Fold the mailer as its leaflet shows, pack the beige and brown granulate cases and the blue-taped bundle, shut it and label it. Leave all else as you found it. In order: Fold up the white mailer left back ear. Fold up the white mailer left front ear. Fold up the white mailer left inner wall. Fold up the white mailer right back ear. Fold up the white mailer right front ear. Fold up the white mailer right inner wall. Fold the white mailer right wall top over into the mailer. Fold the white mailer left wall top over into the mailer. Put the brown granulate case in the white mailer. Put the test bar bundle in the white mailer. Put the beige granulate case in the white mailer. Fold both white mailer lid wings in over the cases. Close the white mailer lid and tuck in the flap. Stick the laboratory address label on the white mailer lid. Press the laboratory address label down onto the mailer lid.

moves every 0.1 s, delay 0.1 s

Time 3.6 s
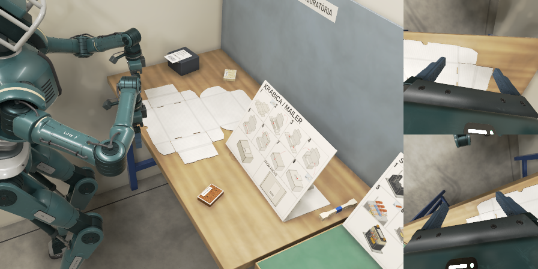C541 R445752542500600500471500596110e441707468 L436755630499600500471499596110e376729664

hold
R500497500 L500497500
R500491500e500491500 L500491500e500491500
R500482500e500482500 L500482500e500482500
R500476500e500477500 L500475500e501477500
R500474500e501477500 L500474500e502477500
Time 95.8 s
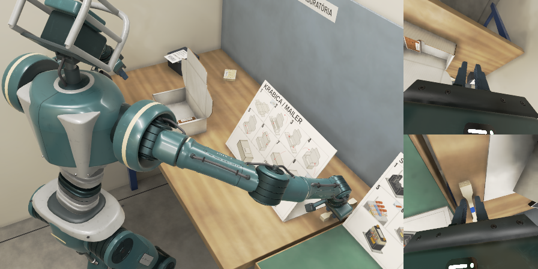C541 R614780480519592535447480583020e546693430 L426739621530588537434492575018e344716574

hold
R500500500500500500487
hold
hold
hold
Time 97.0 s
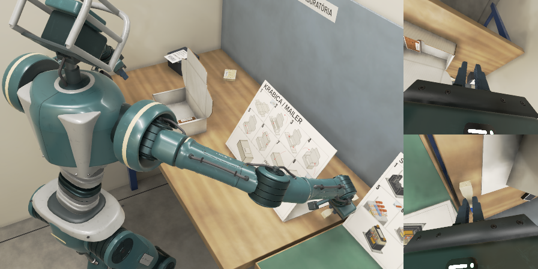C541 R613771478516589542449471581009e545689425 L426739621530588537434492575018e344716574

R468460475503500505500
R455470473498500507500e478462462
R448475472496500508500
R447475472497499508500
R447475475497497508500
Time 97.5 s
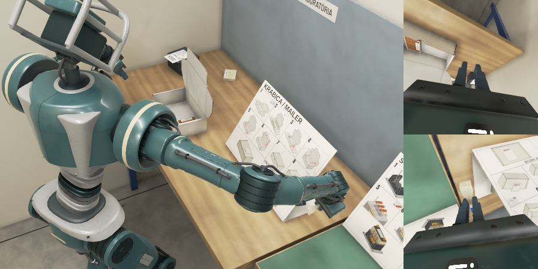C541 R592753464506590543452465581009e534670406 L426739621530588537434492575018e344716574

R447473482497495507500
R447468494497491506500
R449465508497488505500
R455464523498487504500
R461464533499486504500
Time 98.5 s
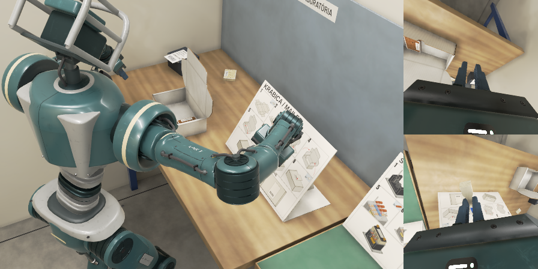C541 R546720482478592534430461560009e522654397 L426739621530588537434492575018e344716574

R465504553502487501500
R466512554503487500500
R467516554503487499500
R467518553504487498500
R467518553504487498500e520556558
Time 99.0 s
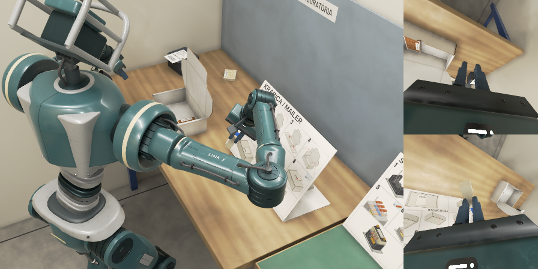C541 R528725510470591530418460540009e541677415 L426739621530588537434492575018e344716574

R467518553504487497500e512550563
R467518553504487496500e505543565
R467518552504487495500e499535562
R467518552505487495500e494528561
R467518553505487494500e490523560
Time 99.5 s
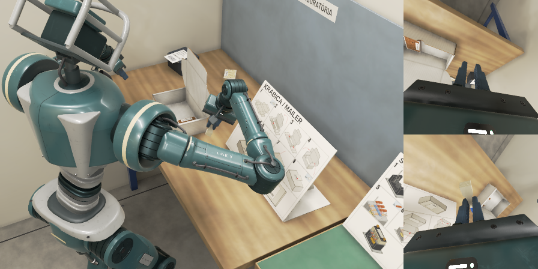C541 R510734538470591529408464516009e547702448 L426739621530588537434492575018e344716574

R467518552505487493500
R467518552505486492500
R468518552505486492500
R468518552504487491500
R468519552504487491500
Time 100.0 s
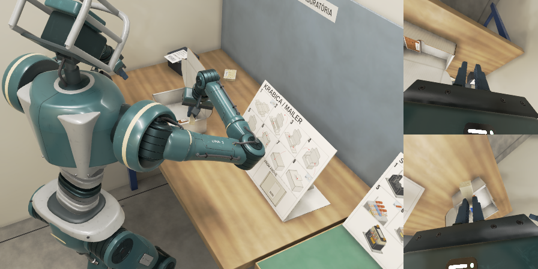C541 R493744565474592530403476490009e538711479 L426739621530588537434492575018e344716574

R468518553505487490500
R468518552505487490500
R468518552504487490500
R470518549503488490500
R482511531502492493500
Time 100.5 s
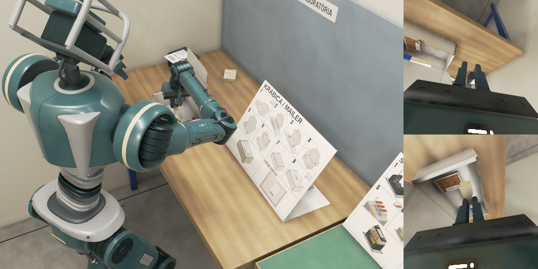C541 R475753593484594531406495466009e519711506 L426739621530588537434492575018e344716574

R494504511
hold
hold
hold
hold
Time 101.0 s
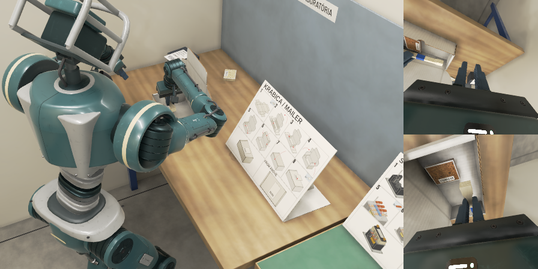C541 R472755598487594531408500462009e511709513 L426739621530588537434492575018e344716574

R500521501
R500542501e493513496
R500552501
R501548501501500500500
R500536499
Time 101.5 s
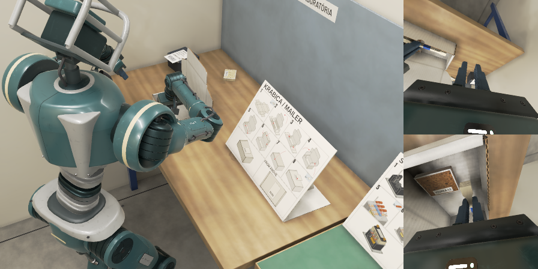C541 R472772599487594531408499462009e509713512 L426739621530588537434492575018e344716574

R500521499
R500508500
hold
hold
R500503499499500500512 L492490513502492499540
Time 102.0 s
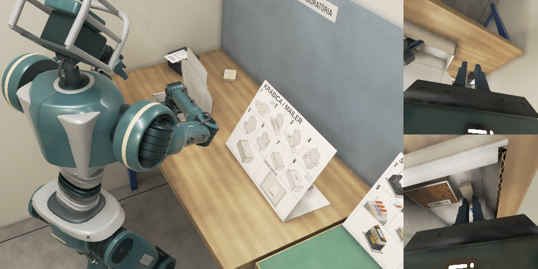C541 R472779599486594532408500462009e506717511 L426739621530588537434492575018e344716574

L483479525503485497540
R500501500500500500500 L479473530504482497540
R500496500 L479473529504481497540
R500480500 L479474530504481497540
R500462501 L479474530504481496540
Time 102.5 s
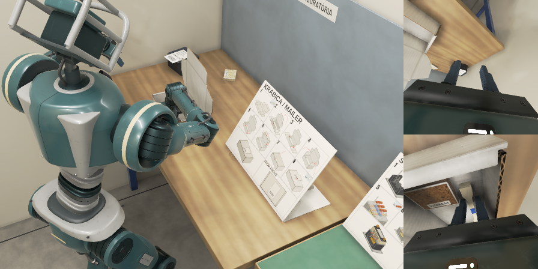C541 R472779598486594532408500462021e506718511 L417728634522584549415492553049e343713576

R500453501 L479474530504481497540
R501453497 L479473529504481497540
R503455483501500501500e525486491 L480473530504482497533
R507459466502500501500 L480474530504482497500
R511466452502500501500 L480474529504481497500
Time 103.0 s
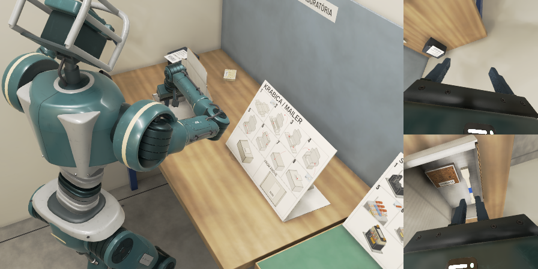C541 R473755594486593533408500462021e514710510 L405714650509579560402495521094e347708580

R511472444502501501500 L479474529505481497500
R511476441502501501500 L479474529505481497500
R511476441502500501500 L481476527504483497500
R512476441502500502500 L488484517502489498500
R511478445502500502500
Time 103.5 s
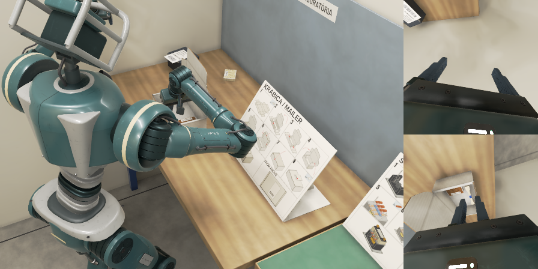C541 R479740565485591538407500463021e533710490 L395701664492575566401500488104e354702585

R507487464501500501500
R502496486
hold
L500501501
hold
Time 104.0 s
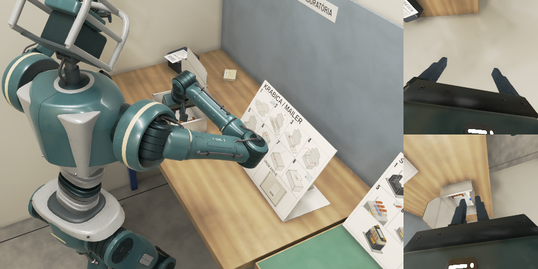C541 R482735552484590540407500463021e540708478 L395700665491575566401500486104e355702586

hold
B500501499
B500503496
B499505492
B499508487
B498511483
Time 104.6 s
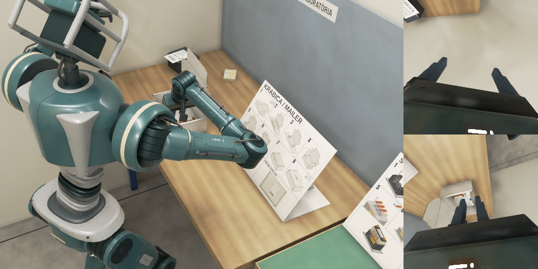C541 R482735552484590540407500464021e539708477 L396700666492575566401500488104e355702587

B498514479
B498517475
B497520470
B497522466
B497524463
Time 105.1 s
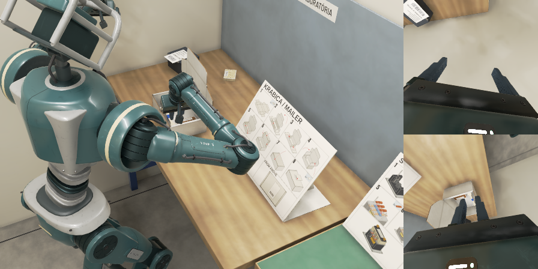C541 R481735550488590541404500472021e531708471 L405700671497575567400500496104e358702596

B497526460
B496529456
B496531453
B496533450
B496534447
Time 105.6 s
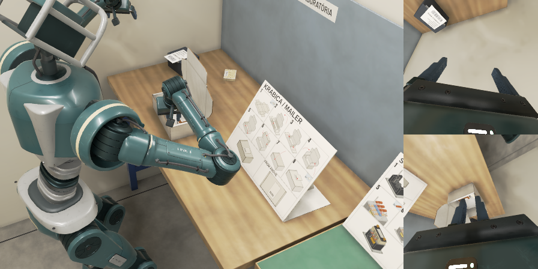C541 R479735546494590542401500487021e517708460 L422700677507575566401500511104e364702610

B496536445
B496537443
B496538442
B496539440
B496540439
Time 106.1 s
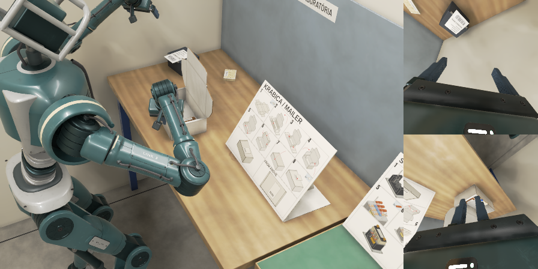C541 R476735542503590543400500507021e495708450 L447700682521575563405500531104e376702628

B495541438
B495541437
B496541437
B496542437
B496541438
